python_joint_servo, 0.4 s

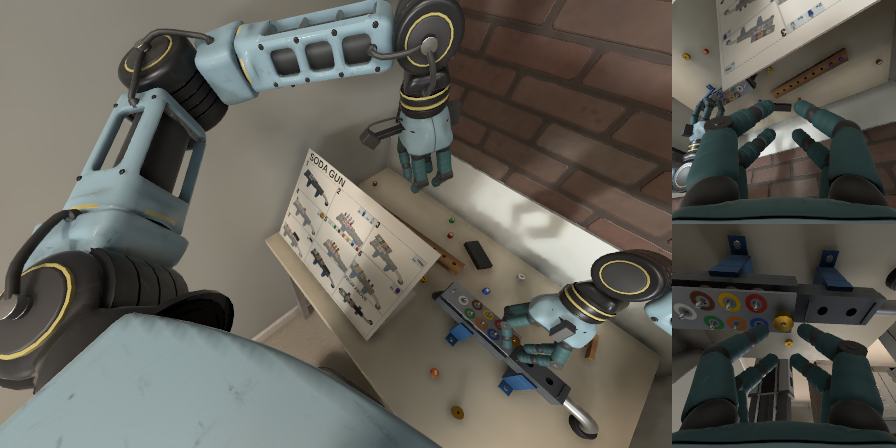R joints 72 59 -86 108 96 -90 155, 377 -222 985, -32 11 -94, -30 -95 -1, 29, tips 19 -23 131, 19 22 132, -19 14 129, -19 -15 129. L joints 106 37 -85 103 -79 86 107, 474 68 1211, 17 -21 -96, 77 64 0, 19, tips 19 18 131, 19 -18 131, -19 -17 131, -19 17 131. Torso joints 805. Base. Camera 118 37 1497, 52 31 -80, 50 -86 0
right.servo_j([1.249, 1.022, -1.495, 1.877, 1.668, -1.567, 2.713])
right.gripper.move(0.029)
right.move_thumb(0.019, -0.023, 0.131)
right.move_index(0.019, 0.022, 0.132)
right.move_middle(-0.019, 0.014, 0.129)
right.move_ring(-0.019, -0.015, 0.129)
left.servo_j([1.847, 0.651, -1.489, 1.802, -1.382, 1.496, 1.876])
left.gripper.move(0.019)
left.move_thumb(0.019, 0.018, 0.131)
left.move_index(0.019, -0.018, 0.131)
left.move_middle(-0.019, -0.017, 0.131)
left.move_ring(-0.019, 0.017, 0.131)
torso.move(0.805)
base.move(0.000, 0.000, 0.000)

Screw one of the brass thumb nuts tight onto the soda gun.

right.servo_j([1.342, 0.895, -1.608, 1.928, 1.454, -1.750, 1.862])
right.gripper.move(0.031)
right.move_thumb(0.019, -0.024, 0.131)
right.move_index(0.019, 0.024, 0.132)
right.move_middle(-0.019, 0.023, 0.131)
right.move_ring(-0.019, -0.023, 0.131)
left.servo_j([1.847, 0.652, -1.488, 1.803, -1.382, 1.496, 1.876])
left.move_ring(-0.019, 0.018, 0.131)
